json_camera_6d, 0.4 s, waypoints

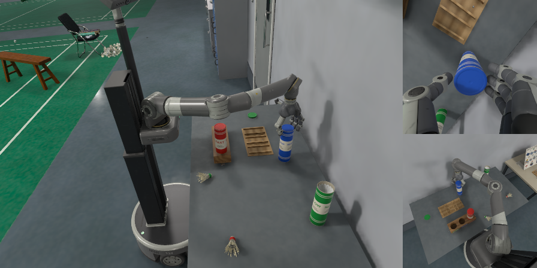R 480 -29 1500, 12 79 61, 87 -38 32, 77, tips 0 -51 176, 30 48 178, 0 49 178, -30 49 178. Base. Camera 1133, -9 -80 -59
{"arm": {"position": [0.480, -0.029, 1.500], "rotation": [-0.484, -0.487, 0.727, 0.867, -0.381, 0.321], "gripper": 0.077, "thumb": [0.000, -0.051, 0.176], "index": [0.030, 0.048, 0.178], "middle": [0.000, 0.049, 0.178], "ring": [-0.030, 0.049, 0.178]}, "base": [0.000, 0.000, 0.000]}

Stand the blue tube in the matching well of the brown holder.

{"arm": {"position": [0.481, -0.027, 1.502], "rotation": [-0.483, -0.486, 0.728, 0.867, -0.383, 0.320], "gripper": 0.076, "thumb": [0.000, -0.051, 0.176], "index": [0.030, 0.049, 0.178], "middle": [0.000, 0.049, 0.178], "ring": [-0.030, 0.049, 0.178]}, "base": [0.000, 0.000, 0.000]}
